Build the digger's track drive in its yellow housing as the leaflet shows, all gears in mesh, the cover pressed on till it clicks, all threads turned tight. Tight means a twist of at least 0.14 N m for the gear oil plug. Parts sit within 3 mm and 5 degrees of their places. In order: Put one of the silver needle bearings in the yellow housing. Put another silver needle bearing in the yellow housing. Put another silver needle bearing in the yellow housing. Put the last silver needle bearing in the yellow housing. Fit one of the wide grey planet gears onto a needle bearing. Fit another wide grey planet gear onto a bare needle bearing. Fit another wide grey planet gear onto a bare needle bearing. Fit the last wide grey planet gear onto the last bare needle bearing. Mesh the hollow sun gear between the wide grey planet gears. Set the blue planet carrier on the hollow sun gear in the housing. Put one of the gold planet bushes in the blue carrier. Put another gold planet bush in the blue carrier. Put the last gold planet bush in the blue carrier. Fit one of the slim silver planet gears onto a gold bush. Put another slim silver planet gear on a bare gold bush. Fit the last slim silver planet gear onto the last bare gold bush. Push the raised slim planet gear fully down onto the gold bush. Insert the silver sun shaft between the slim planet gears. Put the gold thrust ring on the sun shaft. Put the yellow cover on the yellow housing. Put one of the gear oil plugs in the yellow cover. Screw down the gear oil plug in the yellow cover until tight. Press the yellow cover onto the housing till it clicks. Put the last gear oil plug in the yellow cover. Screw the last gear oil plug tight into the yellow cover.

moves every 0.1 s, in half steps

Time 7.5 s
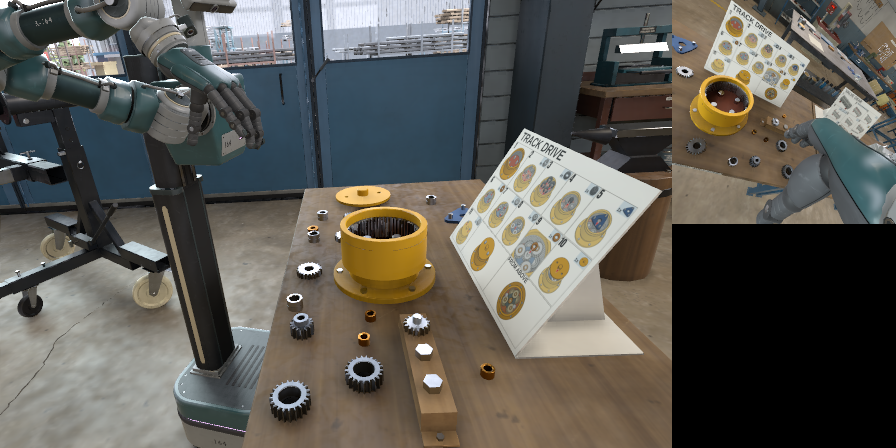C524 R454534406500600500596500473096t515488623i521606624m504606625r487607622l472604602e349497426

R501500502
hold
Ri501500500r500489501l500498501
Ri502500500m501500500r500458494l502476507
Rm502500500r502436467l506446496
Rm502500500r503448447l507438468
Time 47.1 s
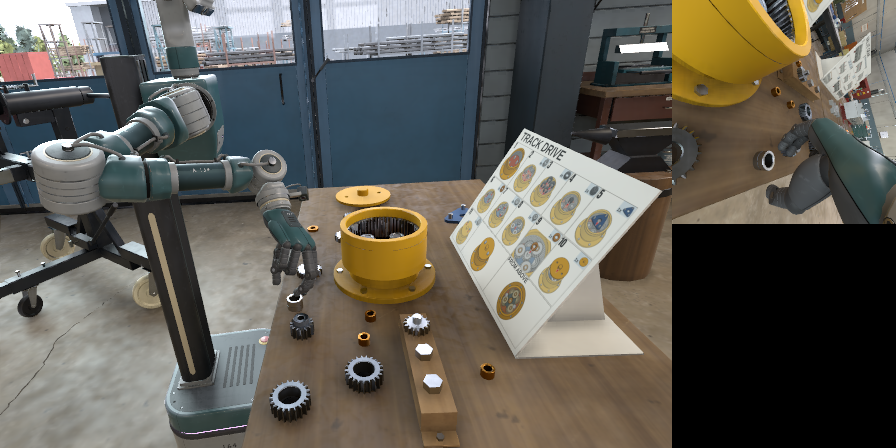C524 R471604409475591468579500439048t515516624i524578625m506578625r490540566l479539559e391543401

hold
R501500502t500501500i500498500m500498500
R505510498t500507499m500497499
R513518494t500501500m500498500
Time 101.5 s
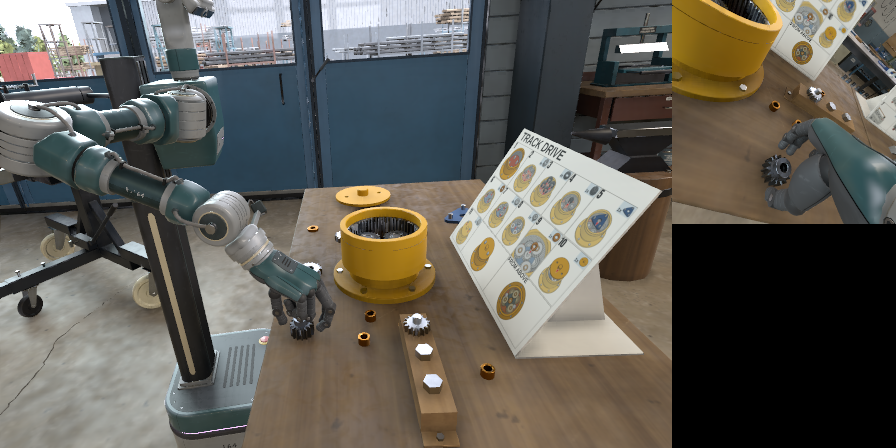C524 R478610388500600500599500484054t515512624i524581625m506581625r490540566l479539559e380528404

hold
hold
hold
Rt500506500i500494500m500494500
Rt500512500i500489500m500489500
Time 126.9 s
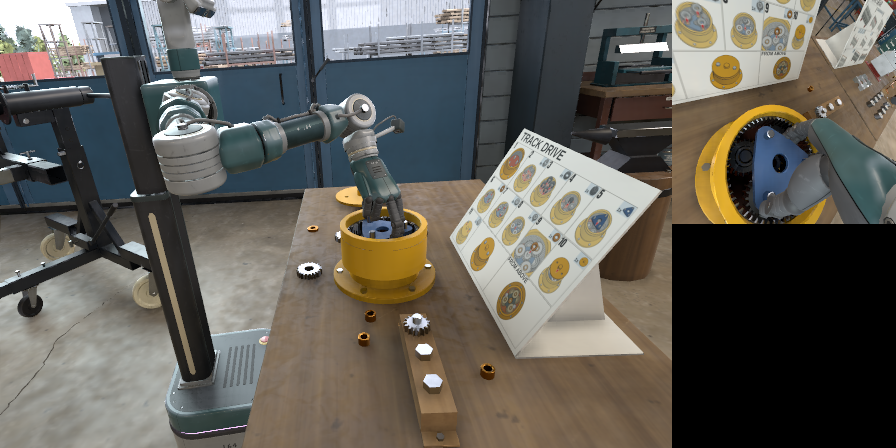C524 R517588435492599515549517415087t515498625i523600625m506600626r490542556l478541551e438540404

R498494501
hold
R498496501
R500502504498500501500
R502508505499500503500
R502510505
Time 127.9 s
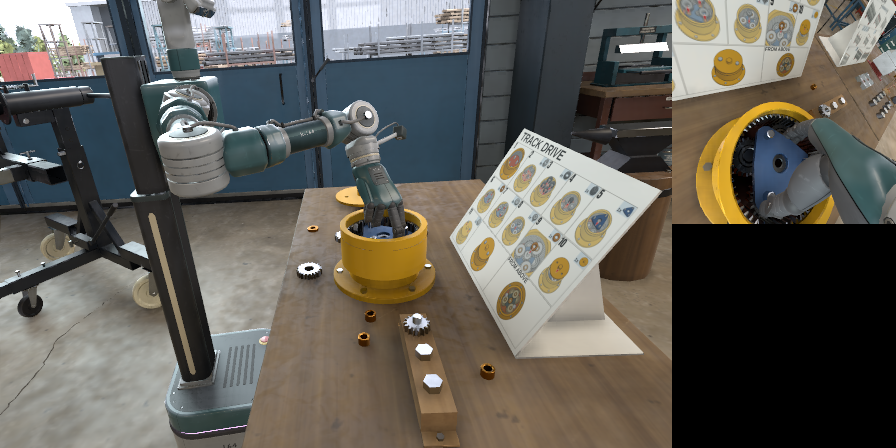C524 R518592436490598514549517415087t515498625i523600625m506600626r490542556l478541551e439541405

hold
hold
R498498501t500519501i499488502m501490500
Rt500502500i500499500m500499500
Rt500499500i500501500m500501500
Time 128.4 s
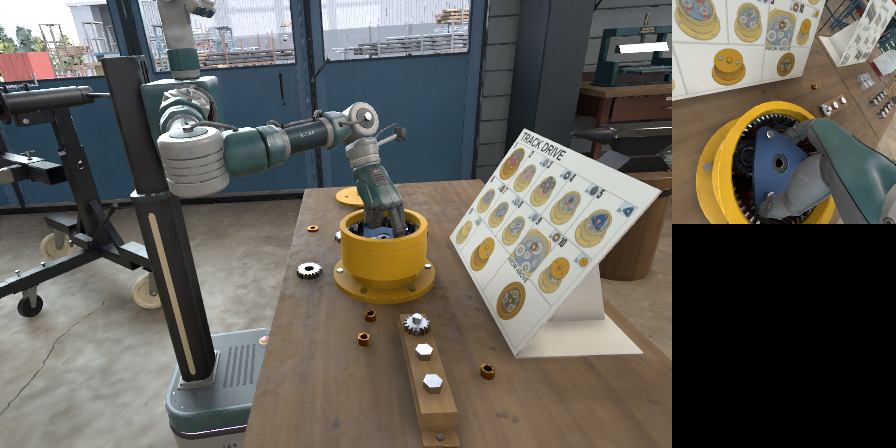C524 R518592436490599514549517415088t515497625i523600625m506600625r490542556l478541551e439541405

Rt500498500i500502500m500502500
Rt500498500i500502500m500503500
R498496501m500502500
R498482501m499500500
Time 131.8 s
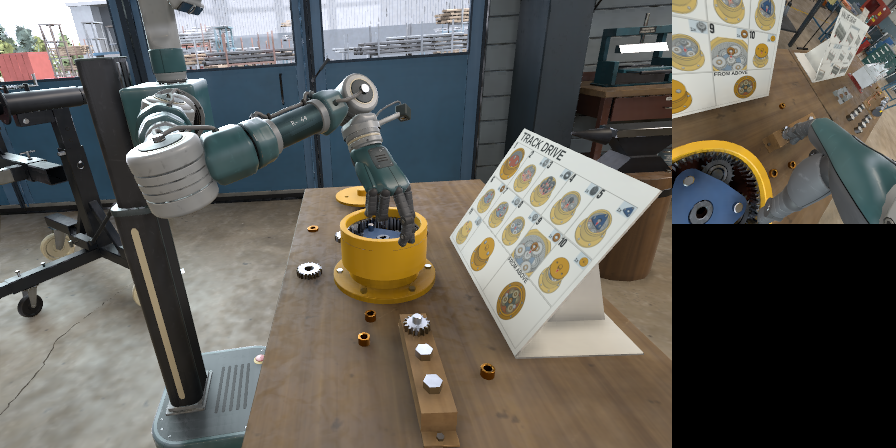C524 R518577411494599508550510414096t515491624i524603625m507603625r490540566l479540559e441539380

R480524480498474496500t500512500i500488500m500489500
R475530474498466496500t500512500i500488500m500488500
R477530477498464496500t500511500i500489500m500488500
R480530480498464496500t500512500i500488500m500488500
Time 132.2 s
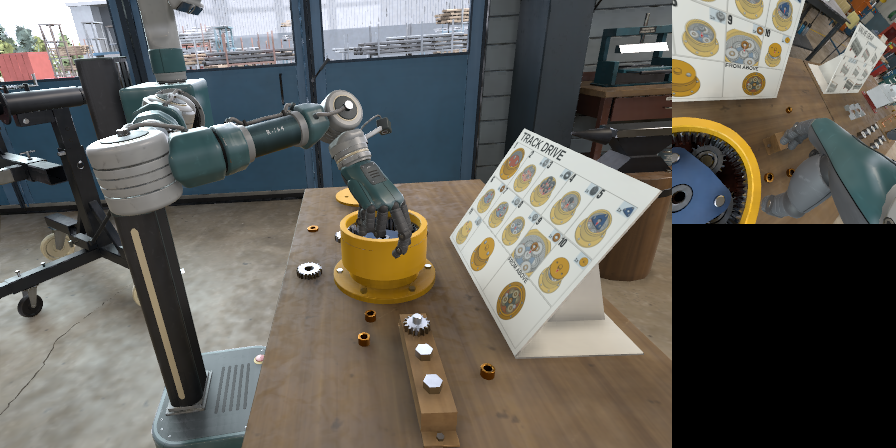C524 R514583406494600506568508427071t515504624i523589625m507590625r490540566l479540559e429536376

R481528482498464496500t500514500i500488500m500488500
R481528482500464496500t500512500i500489500m500488500
R481528482499464494500t500504500i500498500m500497500
R482530484499464494500t502520496i499489498m499489497r500500498l500500499
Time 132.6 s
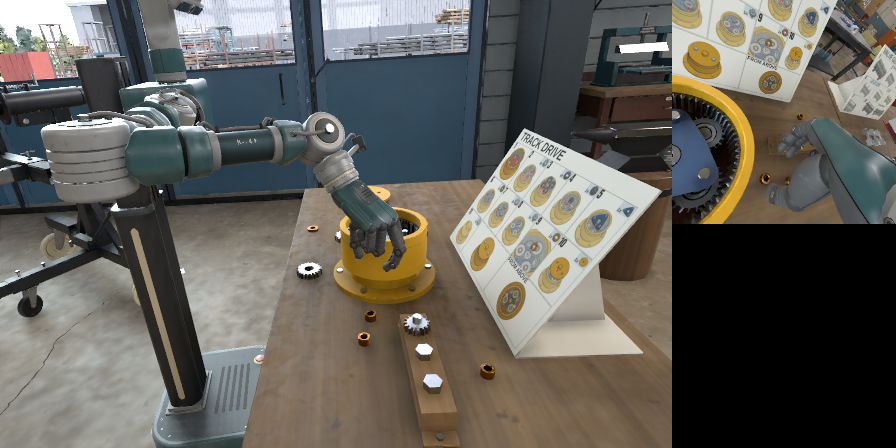C524 R510589402496600504585505447044t515518624i523576626m507576626r490540566l479540559e417530374

R485530485500462496500t500501500i500497500m500497500r500501500l500500501
R485532485501462497500t501509499i500494500m500494499r500500499l500499500
R485534485502464495500t499493502i501502501m500502502r500500501l500500501
R487536486502464495500m500502500
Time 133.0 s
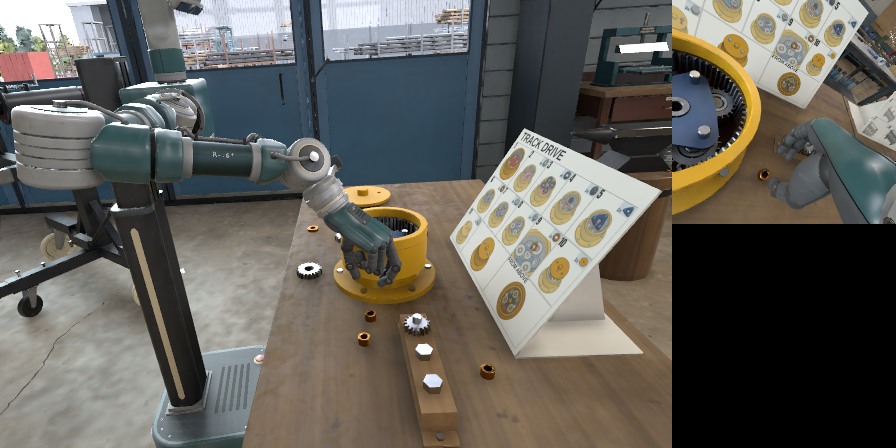C524 R508596398498600503596503472031t516525624i523571625m506571625r490540566l479539559e409526374

R488538488500464496500
R490540491500466496500i500501500m500501500
R491540495502470495500
R497526497501482497500
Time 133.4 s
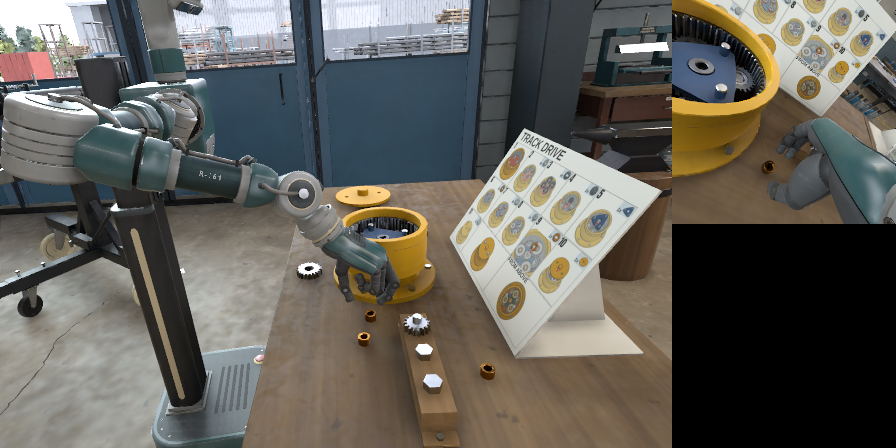C524 R506605396500600503600500497038t515521625i524573626m506574625r490540566l479539560e407524374

hold
hold
R497498503500500500500
R497498503
R500500504t500502500i500498500m500498500
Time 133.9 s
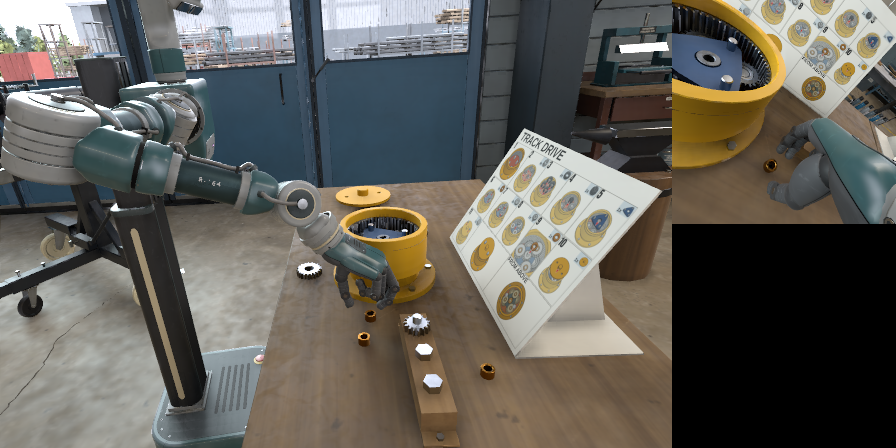C524 R506606396500600504600500499038t515520625i524573626m506574625r490540566l479539560e408524374

R505514507
R510530509m500498500
R508538508
R502532505
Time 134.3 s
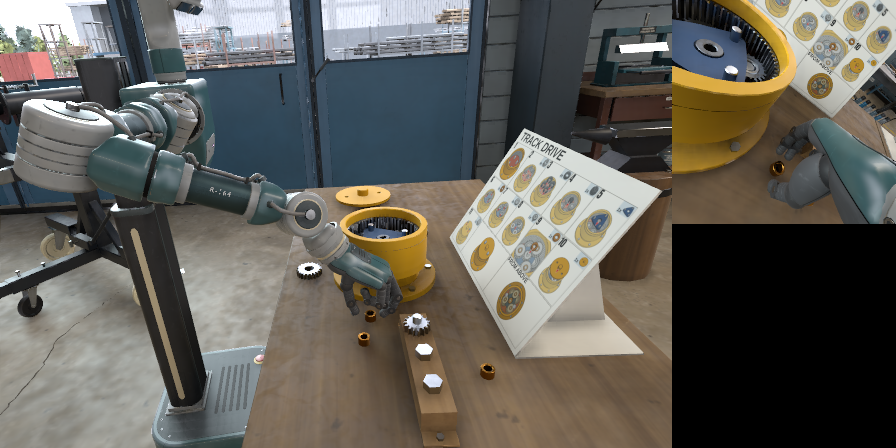C524 R507612397500600504600500500034t515522625i524571625m506572625r490540566l479539560e411526374

R497518503
R497506503
hold
Rt500504500i500497500m500497500
Rt500510500i500491500m500492500
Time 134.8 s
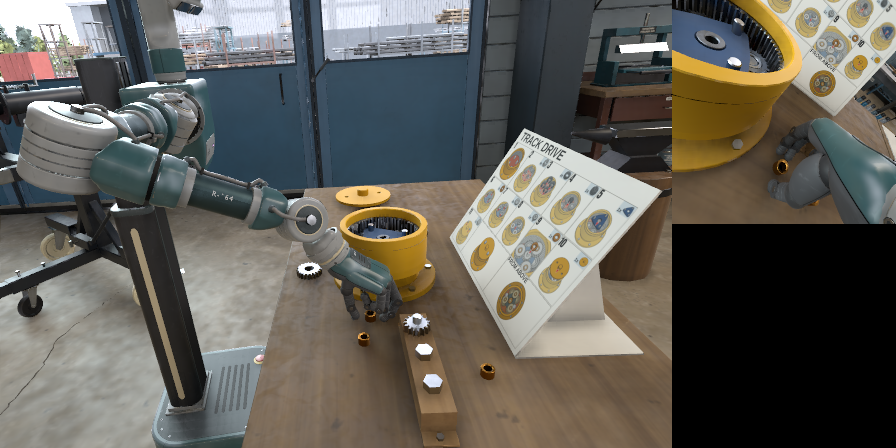C524 R507614397500600504600500499033t515523625i524571626m506571625r490540566l479539560e412527374

Rt500512500i500488500m500488500
Rt500505499i500498500m500498500
Rt501511497i499495499m500495499r500500498l500500498
Rt501516495i499494498m500494497r500500497
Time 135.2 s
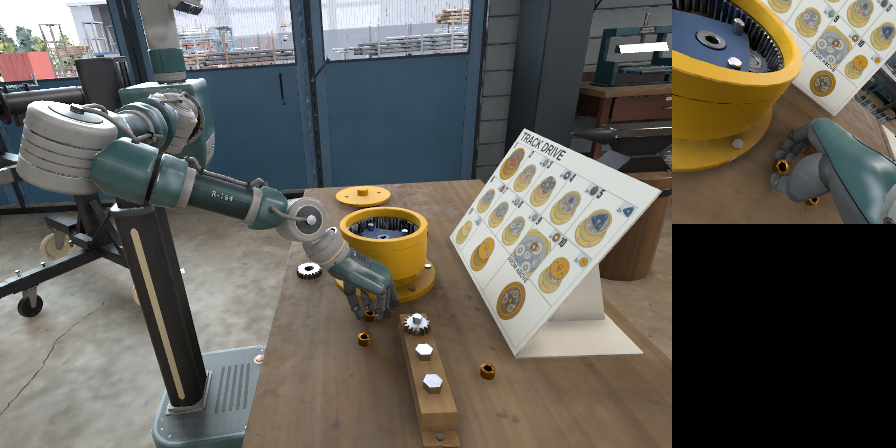C524 R507614397500600504600500500016t515533624i524563625m506564625r490540566l479539559e412527374

R499494503t501513496l501500497
R499474503r500500497
R497448503i499494498m500493497r500500497l501501498
R496422506500496500500t500512496r500500497l501500498
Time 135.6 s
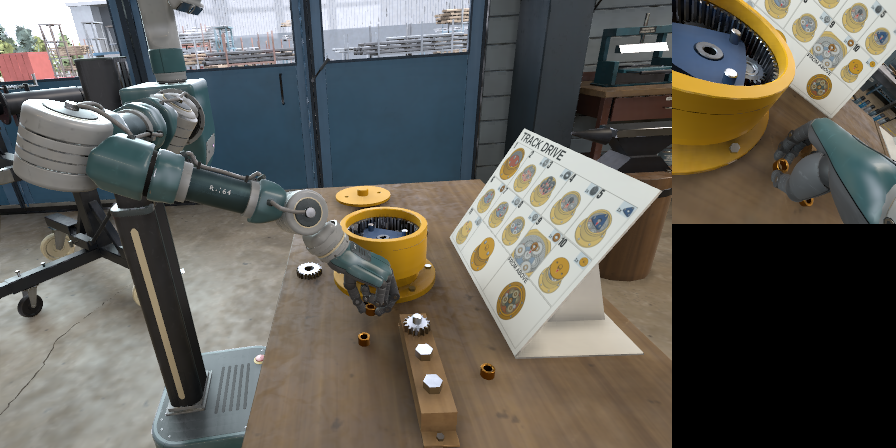C524 R507609397500600504600500499012t516535624i524561625m506563625r490540562l479540556e410525374

R497404512500490500500r500500497l500500498e468488501
R500396524502488499500i499494498r500500497l500500498
R501398537502488499500t501513496i499493498m499492498l500500498
R504410555501488502500m499492497r500501497l500501498
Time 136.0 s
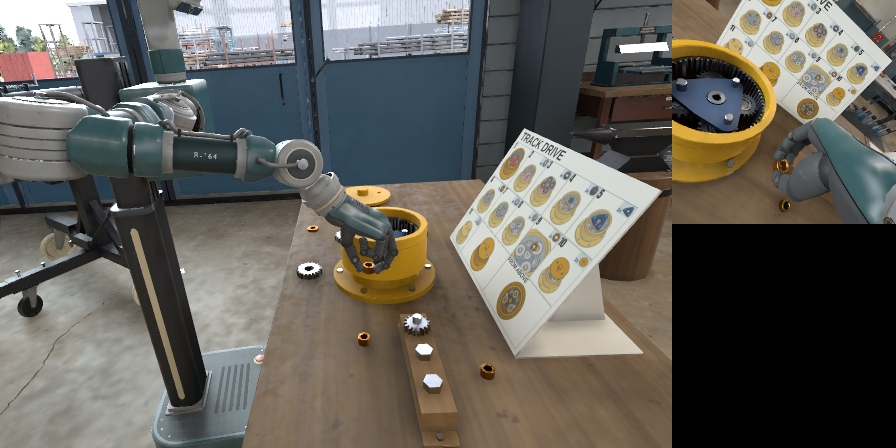C524 R508588401500600504600499506012t515535624i524561625m507563625r490540559l479540554e405523374

R507424571500488500500l500501498
R509446590500486500500
R509466601500486500500
R511488604498488501500t501514495i499494498r499501499l500501499
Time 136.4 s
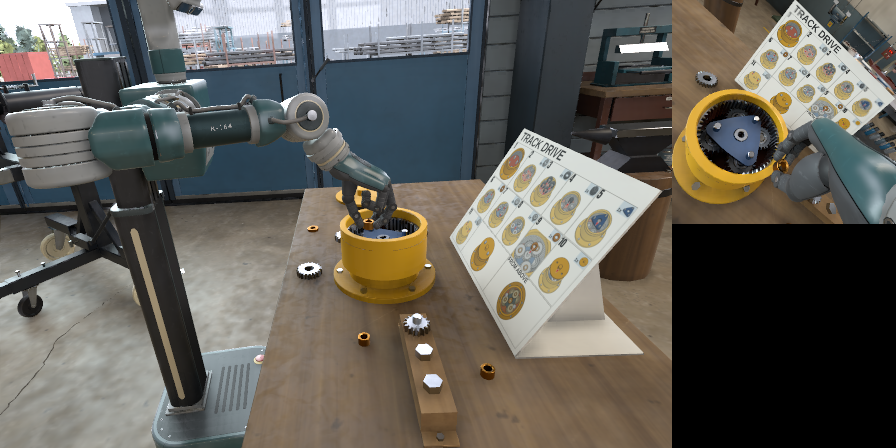C524 R509576418500600504599500516012t515535624i524560625m506562625r491541557l479541552e412527374

R513506605500488500500
R512522602500488500500
R510532594500490500500r500502500
R506538567500494500500
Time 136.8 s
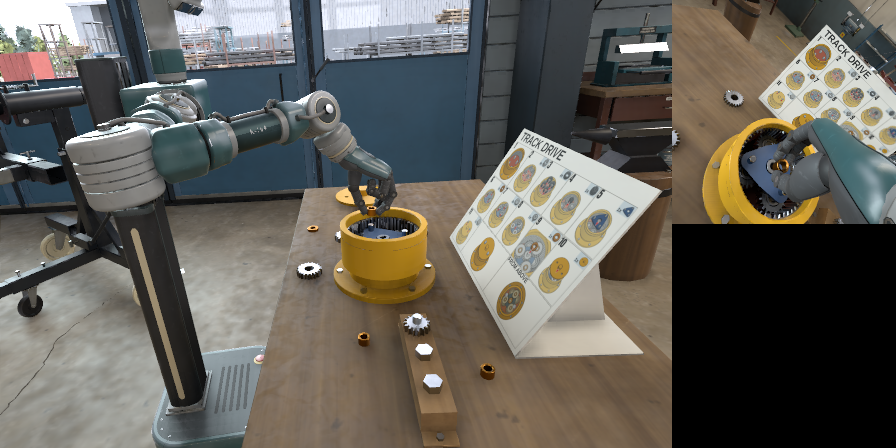C524 R512580439499600503597500524012t515535624i524560625m506562625r490542556l478542551e427535375

R501538541500496500500
R497524519
R499508507
hold
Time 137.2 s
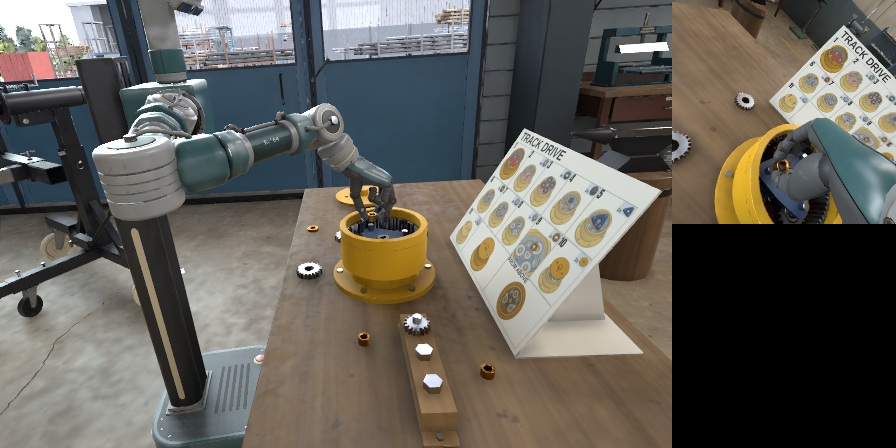C524 R513585444499600504597500525012t515535624i524560625m506562625r490543556l478542551e431538377

hold
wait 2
R493504505
R489508509501500497500
R491512508
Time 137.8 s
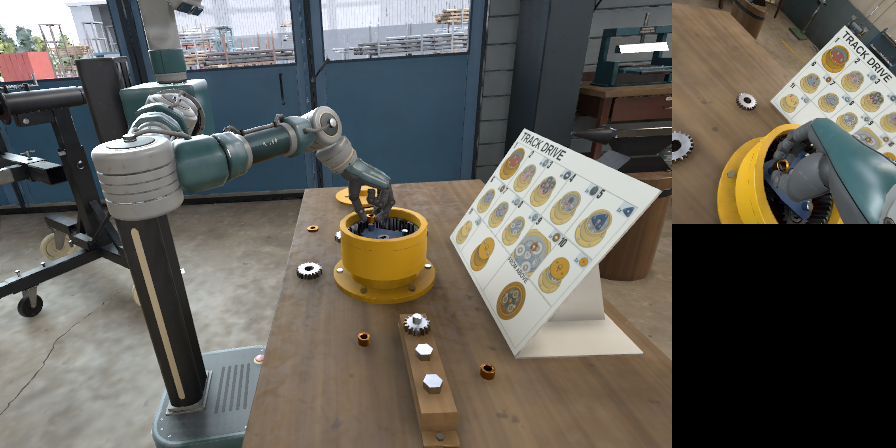C524 R512587445500600504597499526012t515535624i524560625m506562625r490543556l478542551e431538376

R495512504
R498514501
R498512501
R498508501
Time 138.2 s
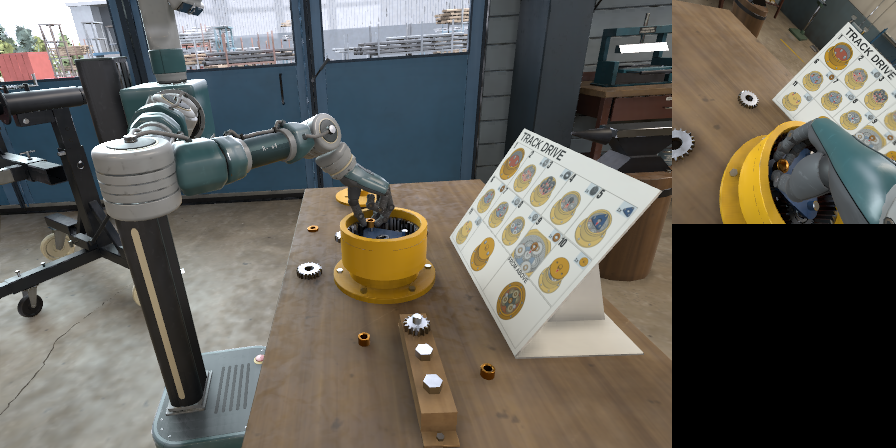C524 R512589445500600504597499526012t515535624i524560625m506563625r490543556l478542551e430538376

hold
hold
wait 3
R497498503
hold
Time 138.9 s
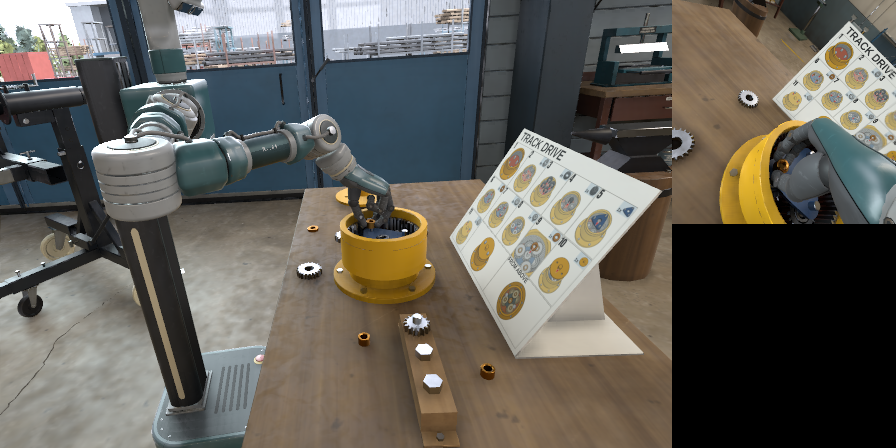C524 R512590445500600504597499526012t515535624i524560625m506563625r490543556l478542551e430539376

hold
R499504503
R499510503t501510497i498495498m500494498
Rt500503499i499498499m500498499
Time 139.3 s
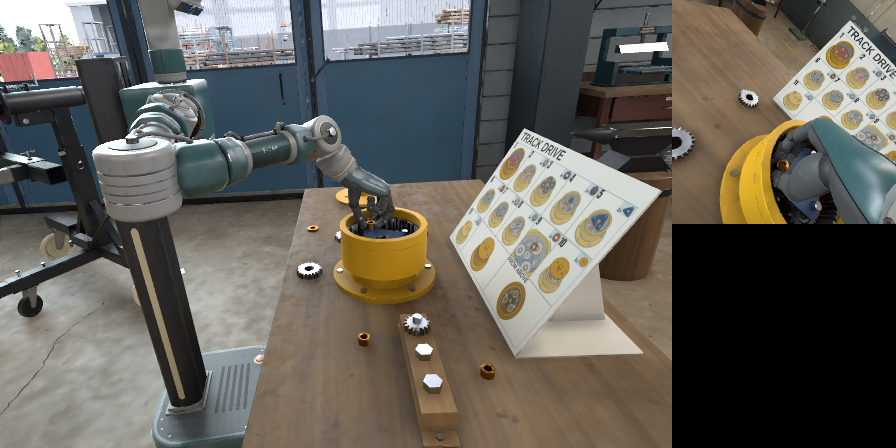C524 R512591445500600504597499526012t515535624i524560625m506563625r490543556l478542551e430539376

Rt500499500i500501500m500501500
Rt500499500i501501500
Rt500499500i501502500m500502500
Rt500498500i500503500m500503500
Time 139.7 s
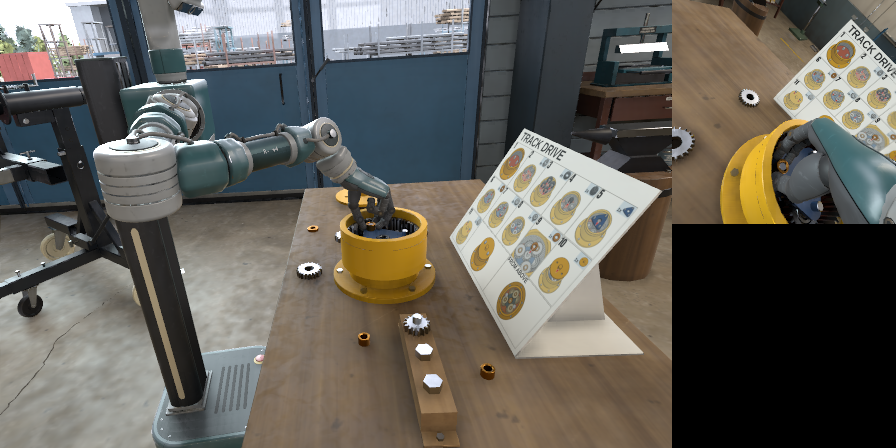C524 R512591445500600504597499526016t515532624i524562625m506564625r490543556l478542551e430539376

Rt500497500i500503500m500504500
Rm500502500
Rt500497500i500502500m501500500r500498503l500498504
Rm500499500r500499503l500499503
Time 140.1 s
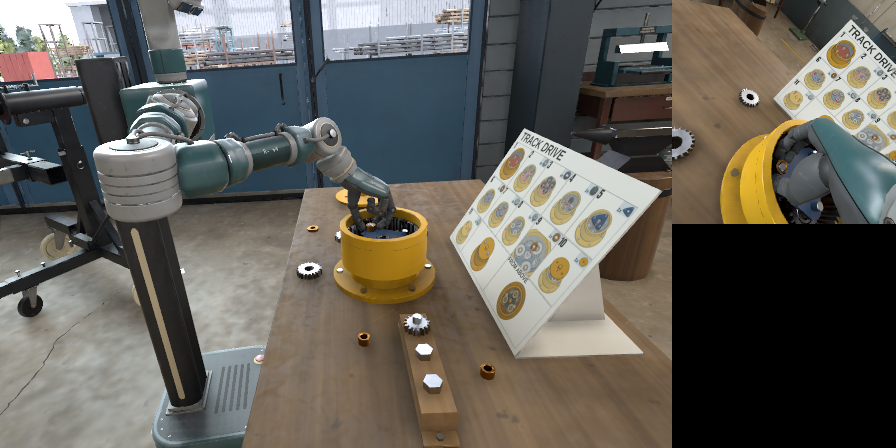C524 R512591445500600504597499526022t515530624i524565625m506567625r490543557l478541551e430539376

Rt500498500i499501500m500499500r500498507l501498506
Rr500500504l500500503
Rr500500504l500500503
Rr500500502l500500502
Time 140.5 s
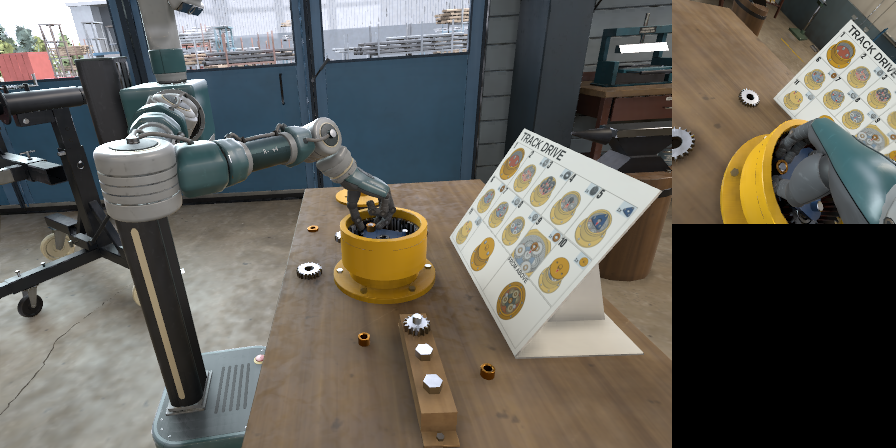C524 R512591445500600504597499526023t515528624i524566625m506566625r490541563l478540557e430539376

R496494502t500499500r500500502
R497474503
R497452499t500496500i500504500m500503500r500499501l501500501
R494436476500496500500t500493500i500508500m500507500r500499501
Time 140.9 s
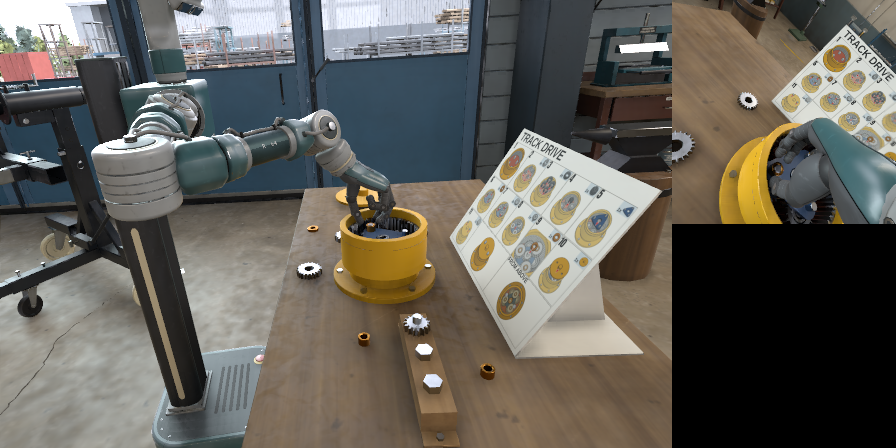C524 R512586445500600504597499526025t515527624i523567625m506567625r490541565l478540558e430538376

R488436448498492501500
R485454421498488501500r500500501l500499501
R483478407498484501500
R484496398497484499500e422460492
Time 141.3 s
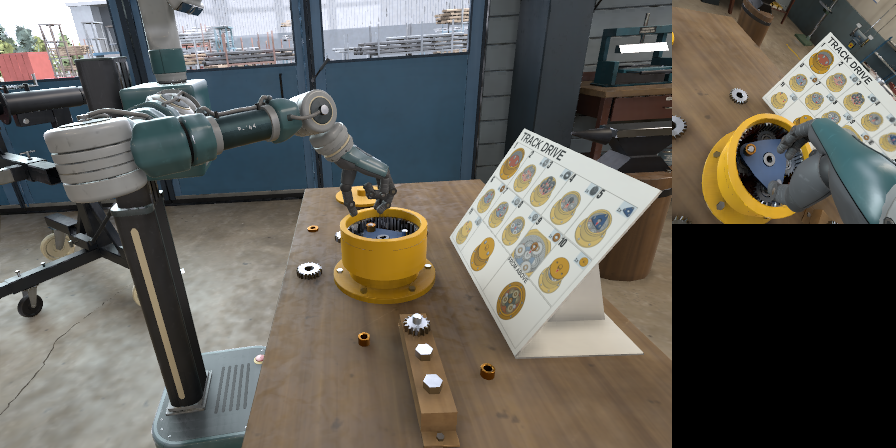C524 R509577430499600503594500533038t515521624i523574625m506573625r490540566l479539560e418530374

R484508398497484499500e433472497
R485516400499484498500
R485522400499484498500
R483530402497484497500
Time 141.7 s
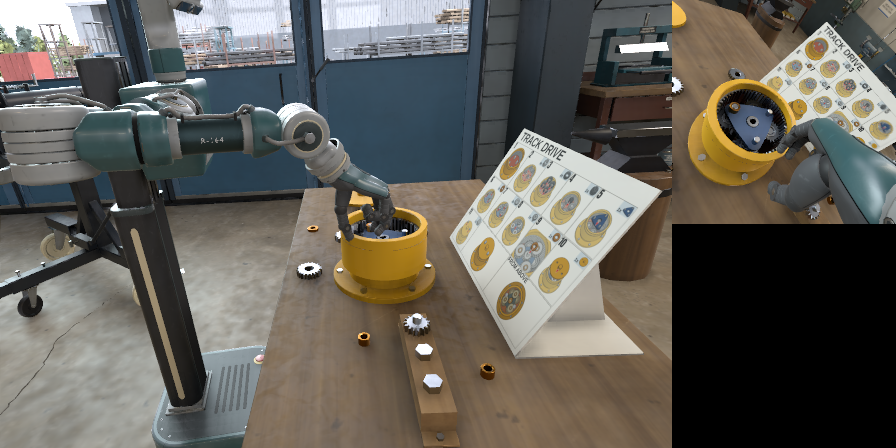C524 R506580408500600501590499543038t515520624i523574625m506573625r490541566l479539560e406525374

R484538404497482497500
R485546411497482499500
R486554414497484499500
R490568428497486497500
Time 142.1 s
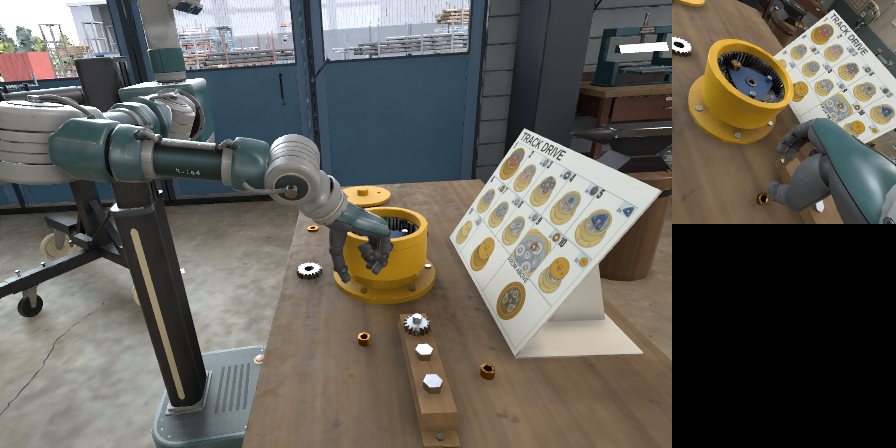C524 R504590388501600500585499553038t515520624i523574625m506573625r490541566l479539560e404525374

R492576442497486497500
R495570463497488499500
R496556482497492499500
R498532495
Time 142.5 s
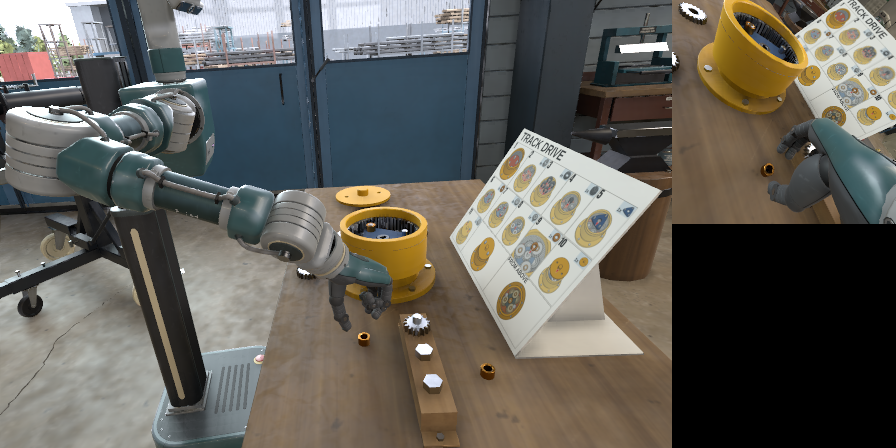C524 R502605379502600498580500560038t515520624i523574625m506573625r490541566l479539560e408528374

hold
hold
R497498503
R499500503t500502500i500498500m500498500
R501516508t501503500i500499500m500499500
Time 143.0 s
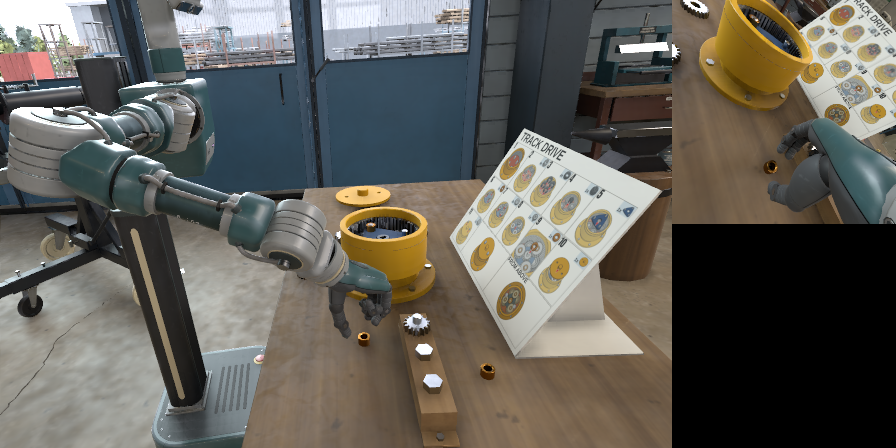C524 R502606379502600498580500560038t515521624i523574625m506573625r490541566l479539560e408528374

R505530511t501508499i500497500m500496499r500500498l500501498
R504536509t501500500i500501500m501500500r500499500l501500500
R500530504t500505499i500498500m500497499r500500499l500500499
R499516503t499497501i500500501m500501501r500500501l500500501
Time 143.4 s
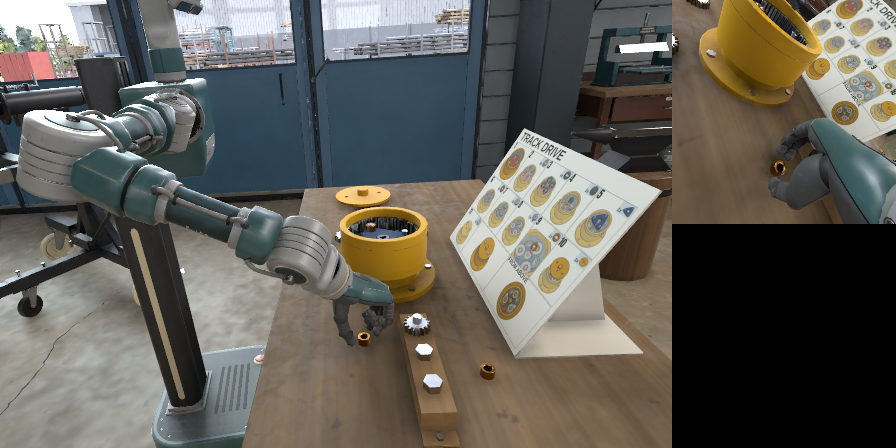C524 R503613380502600498580500560032t516525624i523572625m507571625r490540565l479539559e411529374

hold
hold
Rt500502500i500496500m500497500
Rt500509500i500491500m500491500
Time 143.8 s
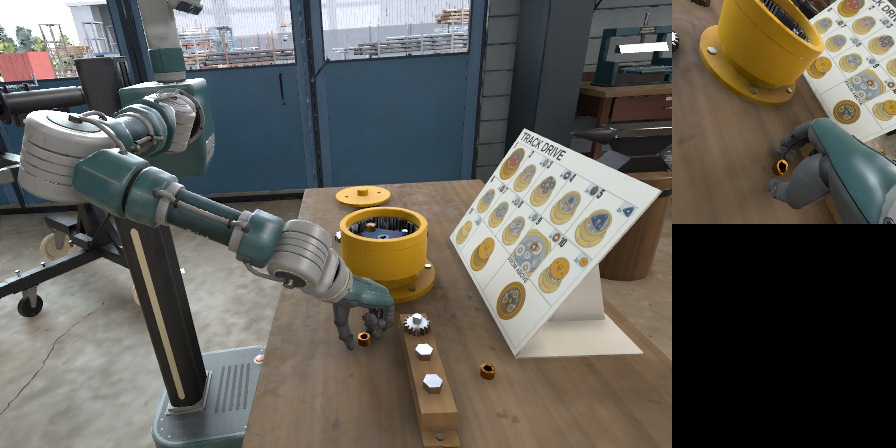C524 R503614380502600498580500560031t515524624i523570626m506570625r490540566l478539560e411529374

Rt500507500m500493500
Rt501506499i500496499m500497499r500500499l501500499
Rt500501500i500496500m500498500r499500500l501500500
Rt500503500i500495500m500495500r500500501
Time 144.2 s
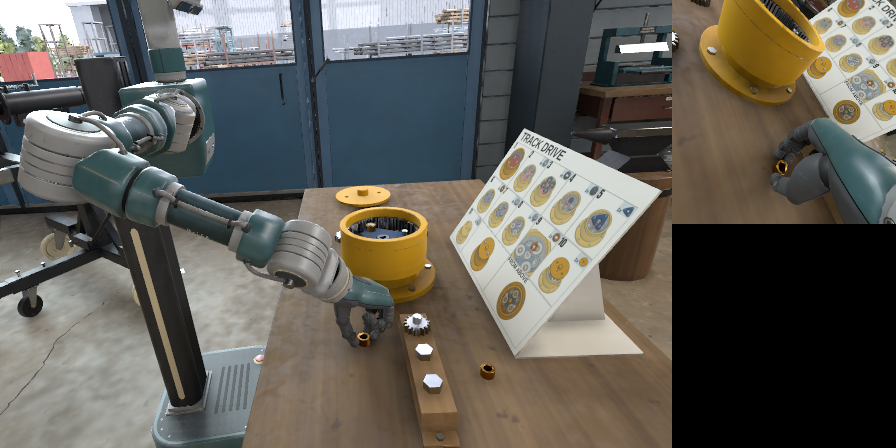C524 R503614380502600498580500560017t515531624i524563626m506564625r490540566l479539559e411529374

Rm500496500r500500501
Rt500504500m500498500
Rt500506498i500497498m500498498r500500499
Rt501512496i499494497m500495497r500500497l500500497
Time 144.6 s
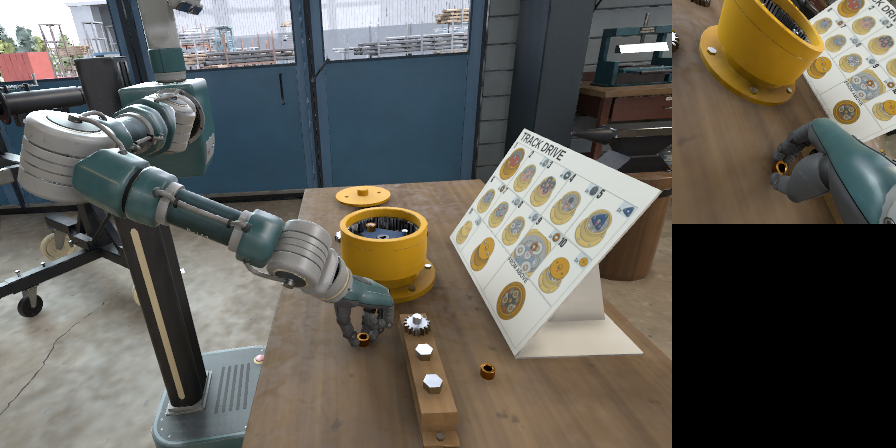C524 R503614380502600498580500560014t515532624i524559625m506562625r490540566l479539560e411529374

R498496501t501516494i499492497m500492496
R496476502t501514495r500500497
R498450505500496500500t501511497i499494499m499493498r500500497l501500497
R502424514500486500500t501509498i499496499m499494498r500500497
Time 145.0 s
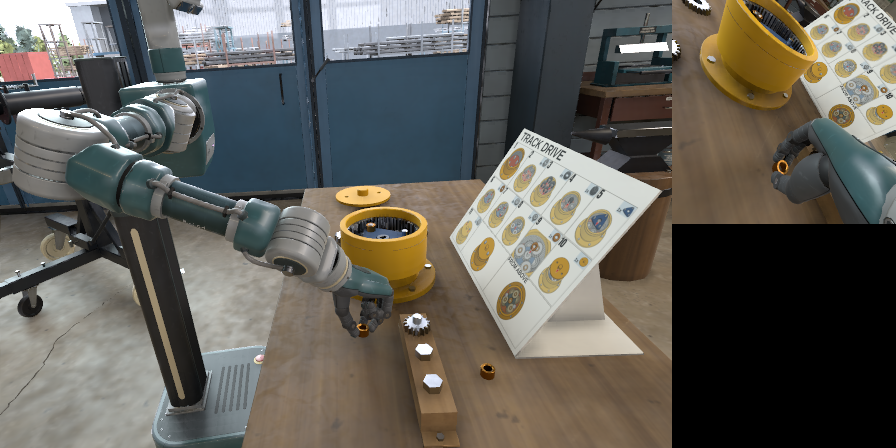C524 R503607380502600498578500562012t515533624i524558625m506562625r490540562l479539556e409528374

R509410525500476500500r500500497
R516410541500468500500t501510497i499496498r500500497l500500498
R522418556500464500500t501512496i499495498l500500498
R530432568500464500500t501514495i498494498m500493497r500501497l500501498
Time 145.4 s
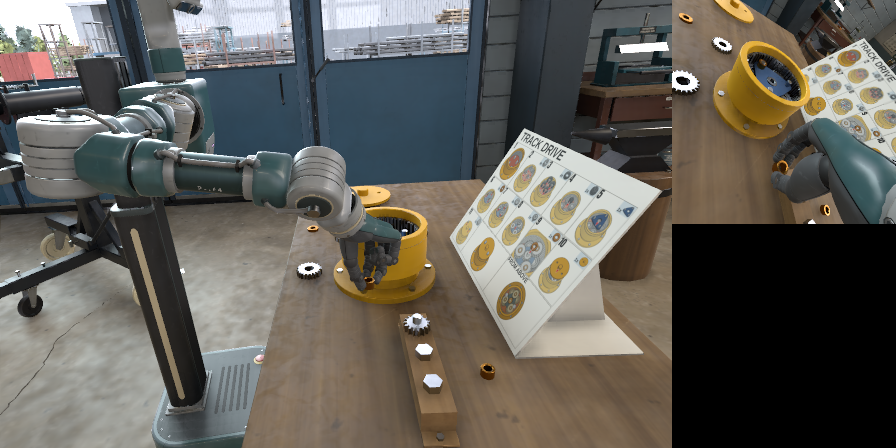C524 R507589389503600498562500578012t515533624i524558625m506562625r490540559l479539553e411529374

R533444575500464500500
R534454579500464500500t501509497i499496499m500494498l500501499
R535462581500464500500r499501499l500501499
R538470582500464500500
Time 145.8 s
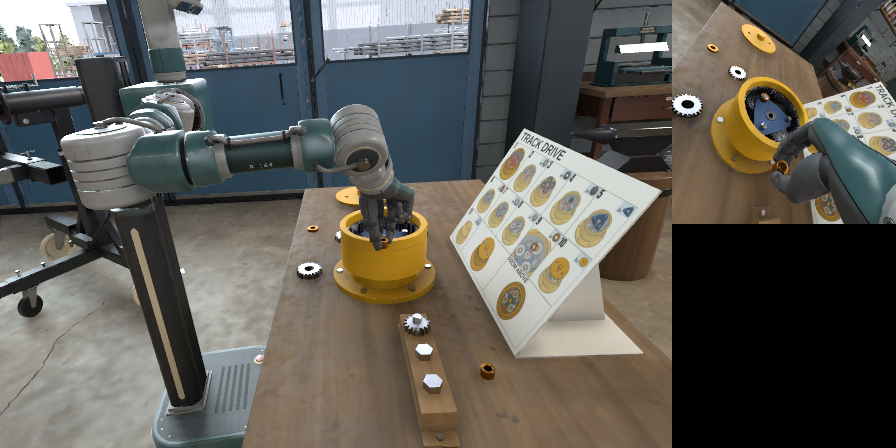C524 R515581406503600499540500592012t515533624i524558625m506562625r490541557l479541552e424533375

R540476585500464500500r500501499l500501499
R539482588500464500500
R540490592500464500500
R539506590500466500500r499502499e584516537
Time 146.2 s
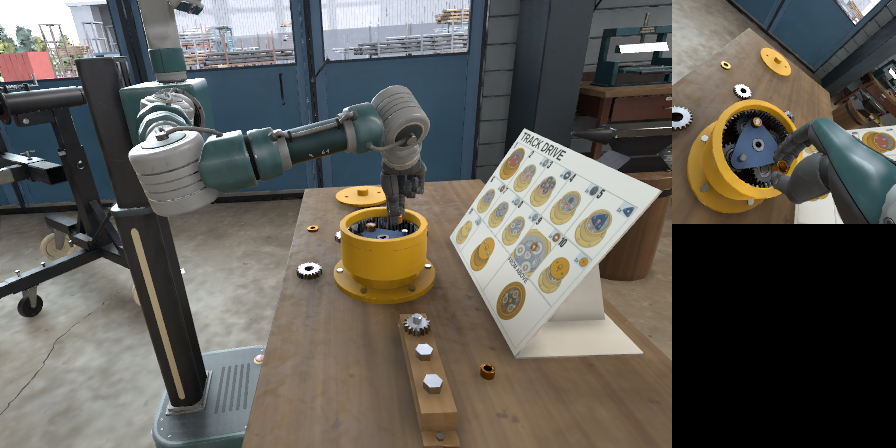C524 R524578424503600500515500599012t515533624i524558625m506562625r490542556l478542551e441538380

R537520584500470500500
R525532557499478498500t500510497i499495498
R511538530500486500500t500509498
R500526509t500510497
